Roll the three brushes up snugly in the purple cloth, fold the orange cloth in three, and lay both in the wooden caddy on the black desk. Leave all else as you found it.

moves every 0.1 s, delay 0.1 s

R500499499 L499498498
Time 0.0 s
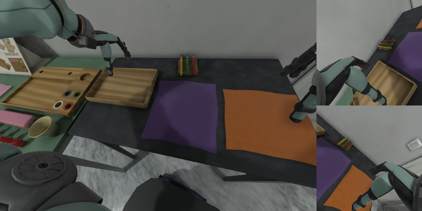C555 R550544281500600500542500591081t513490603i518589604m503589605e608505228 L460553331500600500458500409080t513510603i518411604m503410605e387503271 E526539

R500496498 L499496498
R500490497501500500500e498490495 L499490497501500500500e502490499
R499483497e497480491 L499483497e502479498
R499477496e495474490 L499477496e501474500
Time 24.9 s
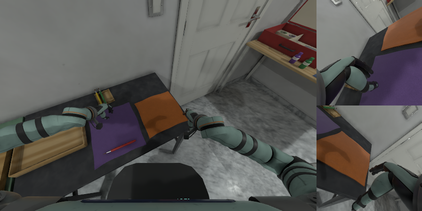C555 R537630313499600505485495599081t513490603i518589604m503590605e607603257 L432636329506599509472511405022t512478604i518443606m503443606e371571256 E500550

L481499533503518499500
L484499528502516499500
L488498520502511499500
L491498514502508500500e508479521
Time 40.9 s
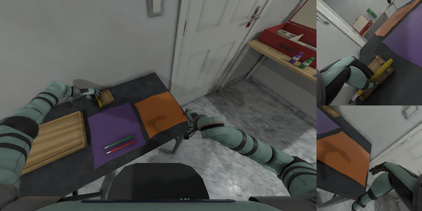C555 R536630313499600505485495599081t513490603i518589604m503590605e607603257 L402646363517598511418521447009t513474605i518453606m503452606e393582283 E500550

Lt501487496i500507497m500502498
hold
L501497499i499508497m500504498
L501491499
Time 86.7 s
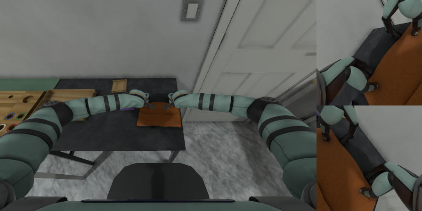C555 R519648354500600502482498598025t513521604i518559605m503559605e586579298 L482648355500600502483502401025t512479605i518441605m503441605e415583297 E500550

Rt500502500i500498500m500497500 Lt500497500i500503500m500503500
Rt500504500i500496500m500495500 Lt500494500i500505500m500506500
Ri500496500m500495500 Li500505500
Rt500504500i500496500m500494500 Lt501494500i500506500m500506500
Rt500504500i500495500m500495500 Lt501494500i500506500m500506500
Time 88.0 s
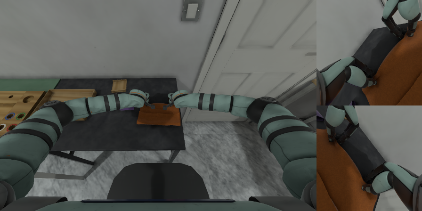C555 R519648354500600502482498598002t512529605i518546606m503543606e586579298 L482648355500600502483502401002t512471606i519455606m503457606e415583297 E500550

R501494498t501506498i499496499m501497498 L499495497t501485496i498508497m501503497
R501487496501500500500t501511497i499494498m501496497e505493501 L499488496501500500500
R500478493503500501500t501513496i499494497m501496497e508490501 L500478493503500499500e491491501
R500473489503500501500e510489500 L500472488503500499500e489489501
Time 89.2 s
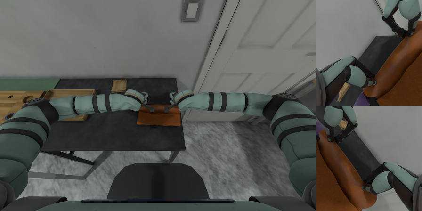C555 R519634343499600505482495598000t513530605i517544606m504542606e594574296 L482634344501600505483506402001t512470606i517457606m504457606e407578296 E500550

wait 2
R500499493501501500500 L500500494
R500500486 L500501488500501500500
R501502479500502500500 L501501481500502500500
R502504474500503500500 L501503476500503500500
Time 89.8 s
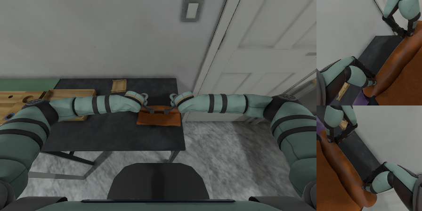C556 R519634340499600506483494598000t513531605i517544606m504542606e595575295 L482634341501600505482505402001t512470606i517456606m504457606e406579295 E500550

R501507474 L501507475
R500510477500502499500e500509496 L500510478500502500500
R500513483 L500514483e499507495
R500515489499500500500 L500516489
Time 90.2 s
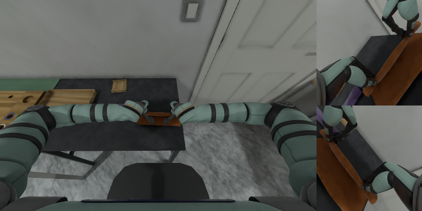C555 R520638330499600506487494599000t512531605i517544606m504542606e596579293 L483638332501600505479506402001t512470606i517456606m504457606e404583292 E500550

R500512493 L500512493
R500508495 L500506495
L500502497
R500499498
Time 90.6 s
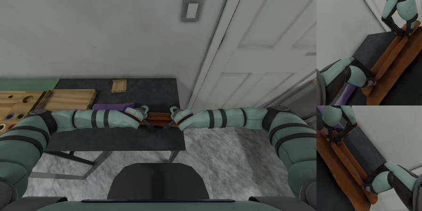C555 R520643327499600505487495599000t512531605i517544606m504542606e596583291 L483643328501600505479505402001t512470606i517456606m504457606e404586290 E500550

hold
hold
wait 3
R501499500
hold
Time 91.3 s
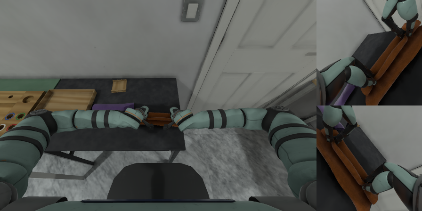C555 R520644326499600505487495599000t512531605i517544606m504542606e596583291 L483644328501600505478505402001t512470606i517456606m504457606e405586290 E500550

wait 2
Rt501509497i500494498m500497498 Lt501488496i500506498m500503498
R500498499t501501498i500503499m499505499 Lt501497498i500497500m499496500
Rt500493500i500512500m500514500 Lt501506499i500488500m499488500
Rt500490500i500515500m500516500 Lt501509499i500489499m500486500
Rt500489500i500513499m500512499 Lt500510499i500485498m500488499
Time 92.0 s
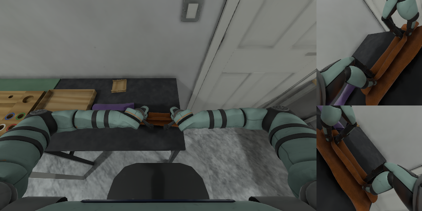C555 R520644327499600505487495599005t513530604i518547606m503547606e596583291 L483644328501600505478505402005t512471605i518454607m503452606e405586290 E500550

Rt500494500i500506499m500505499 Lt500506500i500491499m500494500
Li500496500m500498500
hold
R500494498 L500494498
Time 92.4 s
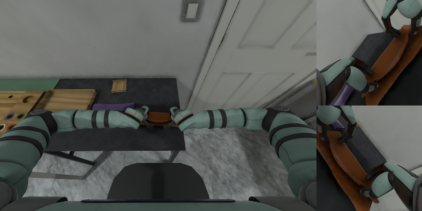C555 R520644327499600505487495599026t513520605i518559605m503558605e596583291 L483644328501600505478505402026t513480605i518441605m503441605e405586290 E500550

R500485497 L499485497
R502481499 L497481500
R505481504 L495481505
R506486505 L496485506
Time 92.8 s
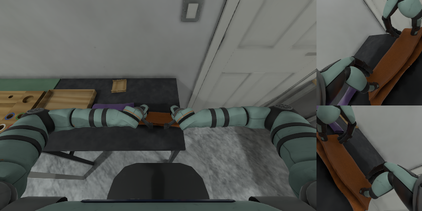C555 R520639326499600505487495599026t513520605i518559605m503558605e597581291 L482639328501600505478505402026t513480605i518442605m503441605e403584290 E500550

R503493502 L498493502
hold
hold
hold
R499504499500501500500t500495500i500506500m500506500 L500503500500501500500t500505500i500495500m500495500
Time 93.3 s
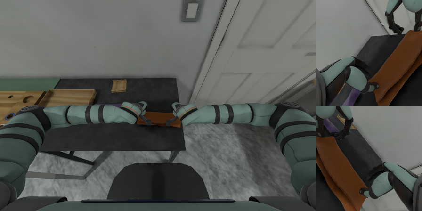C555 R522635328499600505487495599026t513520605i518559605m503558605e598578292 L481635330501600505478505403026t513480605i518442605m503441605e402581291 E500550

R499510498500502500500t500489500i500511500m500512500 L499509500500502500500t500510500i500489500m500490500
R499514497501503500500t500484500i500516500m500516500 L498514500500502500500t500515500i500484500m500485500
R498517497t500483500i500517500m500517500e494510499 L498517500500502500500t500518500i500483500m500483500e501504498
R498516498500501500500 L499516500i500488500
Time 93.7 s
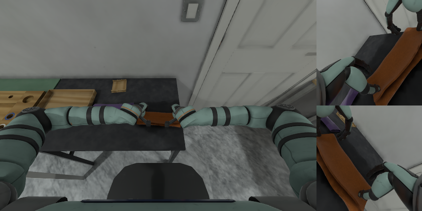C555 R521640327499600505489495599046t513510605i518569605m503569605e597581291 L480640330501600505476505403044t513489605i518432605m503432605e402583290 E500550

R500513499 L500513500
R500509499 L501509499
R500505498t500499500 L500505499
Rt500499500 L500501499
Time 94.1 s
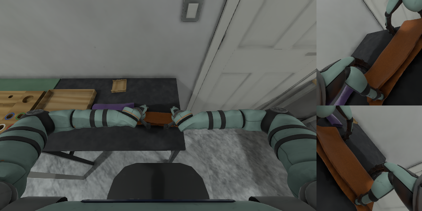C555 R521646327499600505490495599069t513499605i518581605m503580605e595584290 L480646330501600505475505403070t513502605i518420605m503420605e403585289 E500550

hold
Lt499499500
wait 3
Lt500499499
hold
hold
Rt500500499
Lt500501501
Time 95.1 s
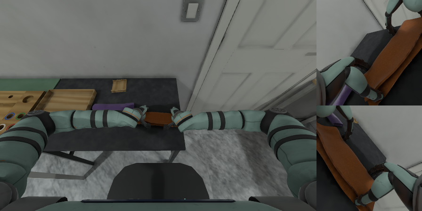C555 R521647327499600505490495599070t513498605i518581605m503580605e595585290 L480647330501600505475505403069t513501604i518420605m503420605e403585289 E500550

hold
Rt500506500i500493500m500494500 Lt500492501i500506500m500505500
Rt500511500i500487500m500488500 Lt500488500i500511500m500511500
Rt500514500i500487500m500488500 Li500512500m500512500
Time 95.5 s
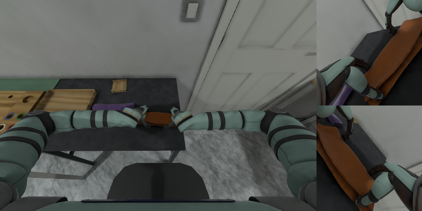C555 R521647327499600505490495599064t513500604i518577605m503577605e595585290 L480647330501600505475505403063t513499605i518423605m503422605e403585289 E500550

Rt500514500i500487500m500488500 Lt500490500i500512500m500512500
Rt500512500i500487500m500488500 Lt500490500i500512500m500512500
Rt500511500i500488500m500488500 Lt500490500i500512500m500512500
Rt500509500i500495500m500495500 Lt500490500i500506500m500506500
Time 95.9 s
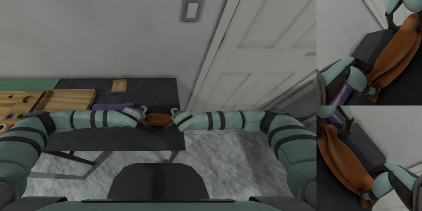C555 R521647327499600505490495599033t513516604i518561605m503562605e595585290 L480647330501600505475505403036t513486605i518438606m503438606e403585289 E500550

Rt500502500i500496500m500495500 Lt500494500i500505500m500505500
Rt500502500 Lt501485496i499512497m500506498
Rt499503500 Lt503470488i499523492m500513495
R500494500 L500494499t504463482i499527488m501516494
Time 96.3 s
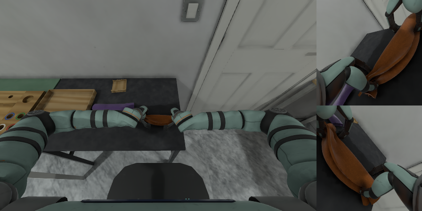C555 R521647327499600505490495599024t513519604i518557605m503556605e595585290 L480647330501600505475505403018t514476604i517447605m503445605e403585289 E500550

R500487500t501515496i499489497m500494498 L500486499t503471487i499521491m501511496
R500478501t503528489i499480493m500489496 L500477501t501477491i499517494m500508498
R500469505500499500500t503529488i499480492m500489496e503482508 L500469504t500483494i499513496m500506499e498483509
R500467513500498500500t502518493i500488496m500493498e503477511 L500467509500498500500t499487496i499510497m500505499e500481511
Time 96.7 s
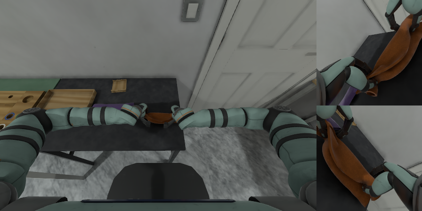C555 R521640328499600505490495599007t513530602i517548603m503551604e596582291 L480640331502600505475505403012t515474604i517450605m504449604e402583290 E500550

R500472522500496500500t501511497i500492498m501496500e502476511 L500472516500495500500t499490497i500509498m500505499e504484511
R500479524500495500500t501507498i500494499 L500480517500494500500t499492498i500507498m500504499
R500486518500496500500t500505499i499495499 L500486513500496500500t499493498i499506498
R500492510500497500500t500504499i499496499m500497499 L500492506t499494499i500505499m500503499
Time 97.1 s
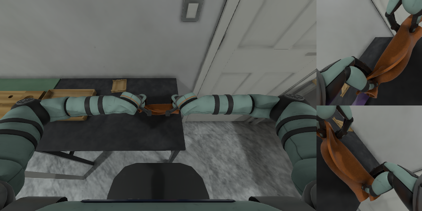C556 R521629337499600505484495599008t514529603i518549605m504550605e597573295 L480629337501600505482505402014t514477604i518450606m503450605e403576294 E500550

Rt499503499 L500496501t499495499i500504499
Rt499502500i500497500m500498500 Li500504499
Rt499501500i500498500m500499500 Lt499495499i500503499m500502499
Rt499501500
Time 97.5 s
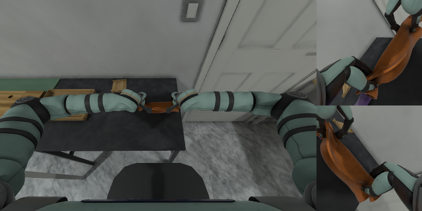C555 R521628339499600505482495598010t514527604i517549605m504549605e597571296 L480628339501600505482505402016t514478605i518450606m503450605e403575295 E500550

Lt499495499
hold
Lt499496499
Rt499501500 L500498499i500503499 B500502500
Ri500499500 B500503500
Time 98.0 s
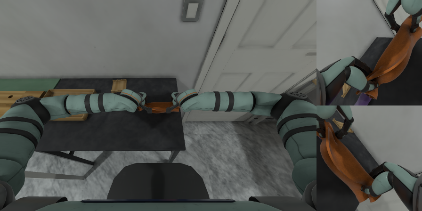C556 R521628339499600505482495598011t513526604i517549606m504549605e597571295 L480628339501600505482505402017t513479605i518449606m503449605e403575295 E500550

B500504500
Lm500502500 B500505500
B501506500
B501507500
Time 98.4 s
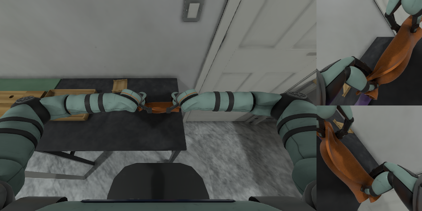C556 R521628339499600505482495598011t513526605i517550606m504549605e597571295 L480628339501600505482505402017t513479605i518449606m503449606e403575295 E500550

B500508500
B500509500
B500510500
B500510500
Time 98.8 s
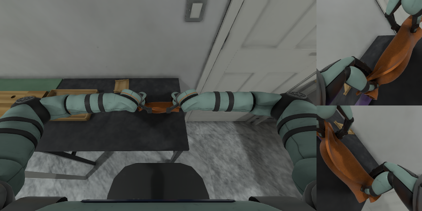C556 R521628339499600505482495598011t513526605i517550606m504549605e597571295 L480628339501600505482505402017t513479605i518449606m503449606e403575295 E500550

B501510500
B501510500
B500510500
B500510500
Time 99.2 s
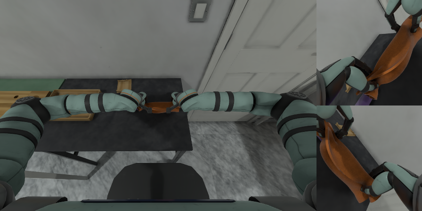C555 R521628339499600505482495598011t513526605i517550606m504549605e597571295 L480628339501600505482505402017t513479605i518449606m503449606e403575295 E500550

B501510500
B501510500
B500510500
B500509500
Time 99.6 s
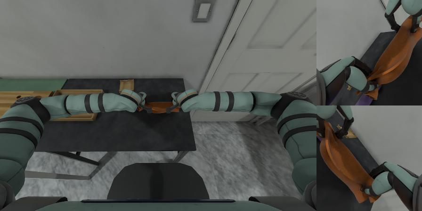C555 R521628339499600505482495598011t513526605i517550606m504549605e597571296 L480628339501600505482505402017t513479605i518449606m503449606e403575295 E500550

B501508500
B500507500
B500506500
B500505500
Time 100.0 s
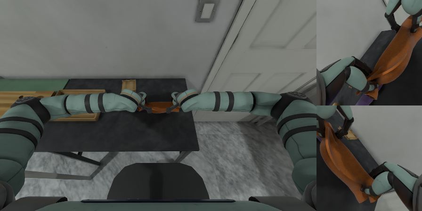C556 R521628339499600505482495598011t513526605i517550606m504549605e597571295 L480628339501600505482505402017t513479605i518449606m503449606e404575295 E500550

B500504500
B500503500
B500502500
hold
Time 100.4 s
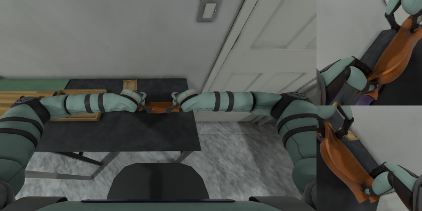C555 R521628339499600505482495598011t513526605i517550606m504549605e597571295 L480628339501600505482505402017t513479605i518449606m503449606e404575295 E500550

hold
hold
B501501500
hold
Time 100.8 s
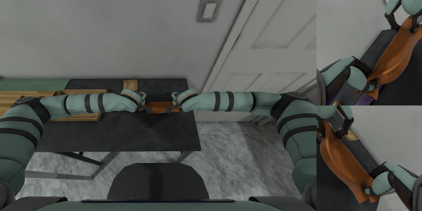C556 R521628339499600505482495598011t513526605i517550606m504549605e597571295 L480628339501600505482505402017t513479605i518449606m503449606e403575295 E500550

B500502500
B500502500
B500502500
B500503500
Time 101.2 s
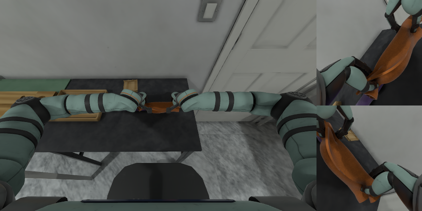C556 R521628339499600505482495598011t513526605i517550606m504549605e597571295 L480628339501600505482505402017t513479605i518449606m503449606e403575295 E500550

B500503500
B500503500
B500504500
B500504500
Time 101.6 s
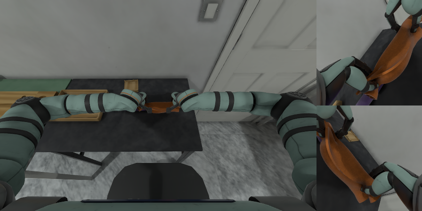C556 R521628339499600505482495598011t513526605i517550606m504549605e597571295 L480628339501600505482505402017t513479605i518449606m503449606e403575295 E500550

B500504500
B500504500
B500504500
B500505500
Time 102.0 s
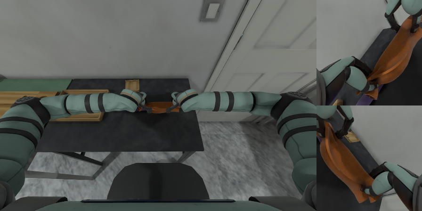C556 R521628339499600505482495598011t513526605i517550606m504549605e597571295 L480628339501600505482505402017t513479605i518449606m503449606e403575295 E500550

B501505500
B501505500
B500505500
B500505500
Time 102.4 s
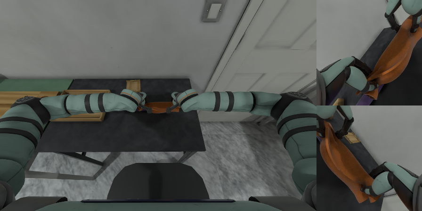C555 R521628339499600505482495598011t513526605i517550606m504549605e597571295 L480628339501600505482505402017t513479605i518449606m503449606e403575295 E500550

B500505500
B500506500
B500506500
B500505500
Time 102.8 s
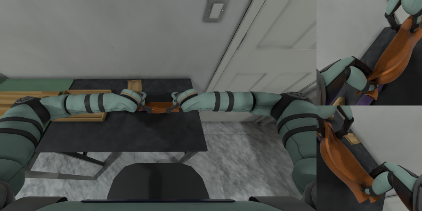C555 R521628339499600505482495598011t513526605i517550606m504549605e597571295 L480628339501600505482505402017t513479605i518449606m503449606e403575295 E500550

B500505500
B501505500
B501505500
B500505500
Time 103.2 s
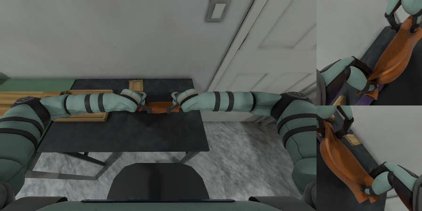C555 R521628339499600505482495598011t513526605i517550606m504549605e597571296 L480628339501600505482505402017t513479605i518449606m503449606e403575295 E500550

B500505500
B500505500
B500505500
B500505500
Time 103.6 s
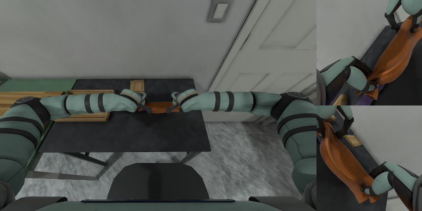C556 R521628339499600505482495598011t513526605i517550606m504549605e597571295 L480628339501600505482505402017t513479605i518449606m503449606e403575295 E500550

B500504500
B500504500
B501504500
B501503500
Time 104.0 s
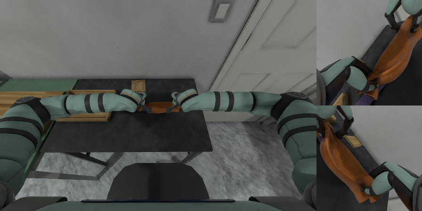C556 R521628339499600505482495598011t513526605i517550606m504549605e597571295 L480628339501600505482505402017t513479605i518449606m503449606e403575295 E500550

B500503500
B500503500
B500503500
B500503500
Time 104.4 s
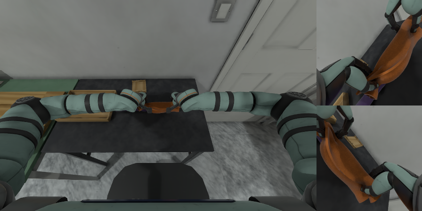C556 R521628339499600505482495598011t513526605i517550606m504549605e597571295 L480628339501600505482505402017t513479605i518449606m503449606e403575295 E500550

hold
B500501500
B500501500
hold
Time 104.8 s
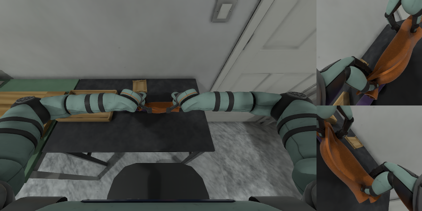C556 R521628339499600505482495598011t513526605i517550606m504549605e597571295 L480628339501600505482505402017t513479605i518449606m503449606e404575295 E500550

B500501500
B500502500
B500509500
B501522500
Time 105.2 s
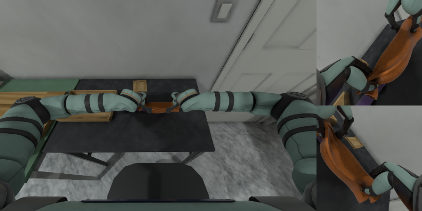C556 R521628339499600505482495598011t513526605i517550606m504549605e597571295 L480628339501600505482505402017t513479605i518449606m503449606e403575295 E500550

B502536499
B502547499
B502554500
B502556500
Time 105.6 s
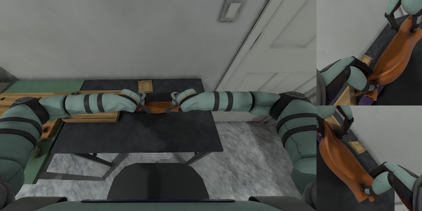C556 R520628339499600505482495598011t513526605i517550606m504549605e595571296 L479628339501600505482505402017t513479605i518449606m503449606e401575294 E500550

B502551500
B502541500
B502527500
B501512500
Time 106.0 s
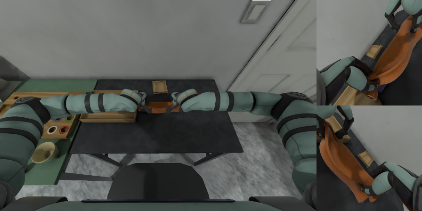C555 R522628339500600505482495598011t513526605i517550606m504549605e600571295 L481628339502600505482505402017t513479605i518449606m503449606e406575295 E500550

hold
B500501500
B500502500
B500502500
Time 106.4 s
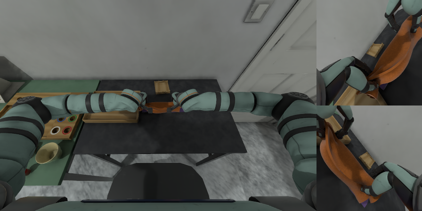C556 R521628339499600505482495598011t513526605i517550606m504549605e597571295 L480628339501600505482505402017t513479605i518449606m503449606e403575295 E500550

B500503500
B500504500
B500505500
B500506500
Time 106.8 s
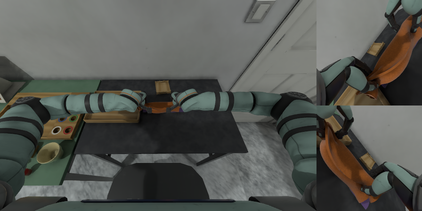C556 R521628339499600505482495598011t513526605i517550606m504549605e598571295 L480628339501600505482505402017t513479605i518449606m503449606e404575295 E500550

B500506500
B501506500
B501507500
B500508500
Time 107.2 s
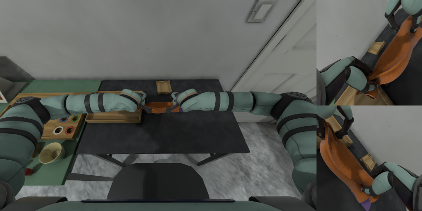C555 R521628339499600505482495598011t513526605i517550606m504549605e597571296 L480628339501600505482505402017t513479605i518449606m503449606e403575295 E500550

B500509500
B500509500
B500510500
B501510500
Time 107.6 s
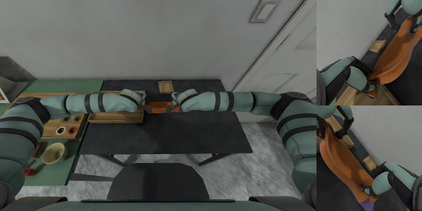C556 R521628339499600505482495598011t513526605i517550606m504549605e597571295 L480628339501600505482505402017t513479605i518449606m503449606e403575295 E500550

B501510500
B500510500
B500510500
B501511500
